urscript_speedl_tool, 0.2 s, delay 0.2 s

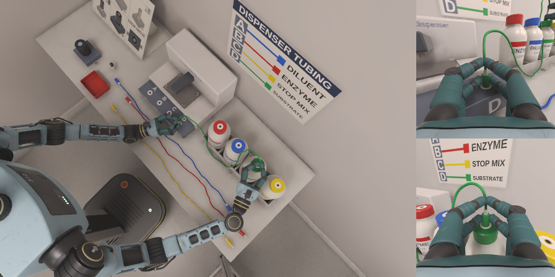R 194 953 150, 43 -10 90, 90 -3 -43, 0, tips 19 -5 131, 19 7 132, -19 13 131, -19 -12 130. L -133 1110 370, 96 -14 22, 23 5 -97, 0, tips 19 1 130, 19 -8 132, -19 -12 131, -19 13 131. Base. Camera 1197, 1 97 26, 100 -1 0

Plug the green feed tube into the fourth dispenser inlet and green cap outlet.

speedl(in_tool([0.022, -0.003, -0.004, -0.01, 0.03, 0.00]), a=5) # right
rq_move(255) # right
set_thumb([0.000, -0.019, 0.014]) # right
set_index([0.000, 0.019, 0.022]) # right
set_middle([0.000, 0.019, 0.019]) # right
set_ring([0.000, -0.014, 0.017]) # right
speedl(in_tool([0.021, -0.001, -0.001, 0.00, 0.04, 0.01]), a=5) # left
rq_move(255) # left
set_thumb([-0.002, 0.018, 0.009]) # left
set_index([0.000, -0.018, 0.018]) # left
set_middle([0.000, -0.016, 0.015]) # left
set_ring([0.000, 0.014, 0.014]) # left
set_base([0.000, 0.000, 0.00])
